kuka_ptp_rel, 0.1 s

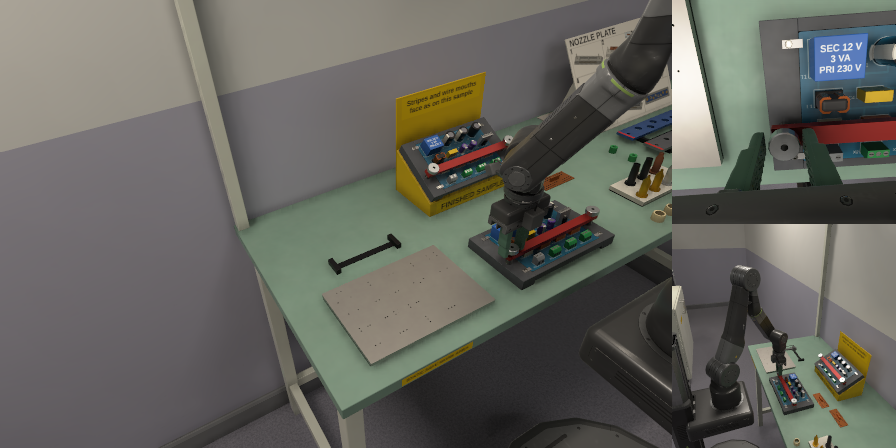R joints -30 30 118 0 32 30, 373 102 57, 0 0 -100, 1 -100 0, 34. Torso joints 506. Base. Camera -99 714 693, 72 -33 -61, -48 -88 -8

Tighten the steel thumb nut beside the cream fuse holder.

PTP_REL {A1 -0.10, A2 -0.04, A3 0.04, A4 0.06, A5 -0.05, A6 -11.73}
